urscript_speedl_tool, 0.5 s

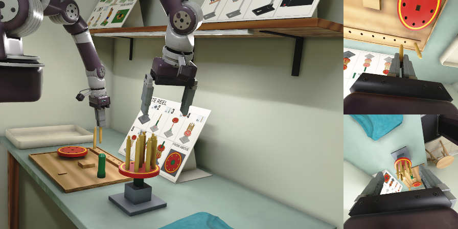R -7 122 802, -14 94 31, -92 -1 -39, 94. L -282 296 1393, 12 99 9, -61 0 79, 12. Base. Camera 1225, 1 17 99, 100 -7 0

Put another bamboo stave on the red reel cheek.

speedl(in_tool([0.002, -0.001, 0.000, 0.00, 0.00, 0.00]), a=5) # right
rq_move(0) # right
speedl(in_tool([0.041, -0.217, -0.071, 0.00, 0.00, 0.00]), a=5) # left
rq_move(255) # left
set_base([0.000, 0.000, 0.000])
